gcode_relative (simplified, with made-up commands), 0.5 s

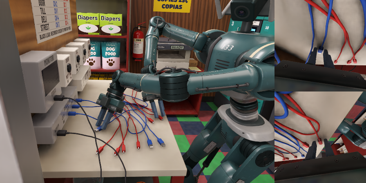R 338 -7 19, -23 53 -82, -92 -38 1, 26. L 595 81 20, 38 41 -83, -75 66 -1, 22. Base. Camera 509 766 456, -8 -92 -38, -100 7 4

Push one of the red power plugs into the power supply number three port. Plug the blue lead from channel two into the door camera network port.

T1 G91 G1 X-0.1 Y0.1 Z-3.2
